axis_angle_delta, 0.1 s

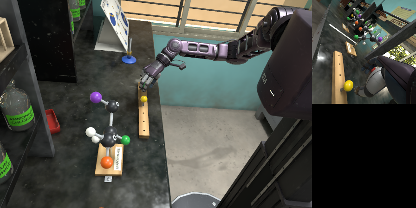R 428 -288 121, 27 16 -95, 54 79 28, 42, tips 12 12 104, 20 67 105, 5 67 105, -8 34 55, -18 33 50. Base. Camera 440 493 727, -6 -75 -66, -99 -4 13

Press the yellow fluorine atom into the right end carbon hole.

position: -0.1 -0.2 -0.7; rotation: -0.99 0.08 -0.14 0.2; gripper: 4.2; thumb: 0.0 -0.1 0.0; index: 0.0 0.0 0.0; ring: 0.0 0.0 0.0; little: 0.0 0.0 0.0
base: 0.0 0.0 0.0
